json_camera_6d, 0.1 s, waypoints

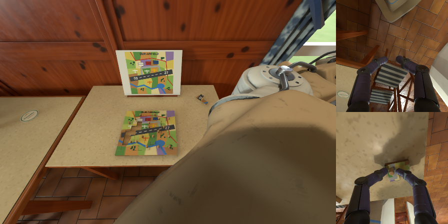R 301 119 651, -4 72 70, 96 21 -17, 18, tips 0 -17 146, 0 17 147. L -439 443 244, 0 62 79, 37 73 -57, 18, tips 0 17 146, 0 -17 146. Base. Head -51 52. Camera 613, 0 -62 -79
{"right": {"position": [0.301, 0.119, 0.651], "rotation": [0.270, -0.665, 0.696, 0.962, 0.213, -0.169], "gripper": 0.018, "thumb": [0.000, -0.017, 0.146], "index": [0.000, 0.017, 0.147]}, "left": {"position": [-0.439, 0.443, 0.244], "rotation": [0.930, -0.290, 0.224, 0.367, 0.733, -0.573], "gripper": 0.018, "thumb": [0.000, 0.017, 0.146], "index": [0.000, -0.017, 0.146]}, "base": [0.000, 0.000, 0.000], "head": [-0.890, 0.907]}

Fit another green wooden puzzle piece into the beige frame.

{"right": {"position": [0.299, 0.121, 0.650], "rotation": [0.270, -0.666, 0.695, 0.962, 0.214, -0.169], "gripper": 0.017, "thumb": [0.000, -0.018, 0.146], "index": [0.000, 0.016, 0.147]}, "left": {"position": [-0.439, 0.443, 0.244], "rotation": [0.930, -0.290, 0.223, 0.366, 0.733, -0.573], "gripper": 0.018, "thumb": [0.000, 0.017, 0.146], "index": [0.000, -0.018, 0.147]}, "base": [0.000, 0.000, 0.001], "head": [-0.871, 0.906]}
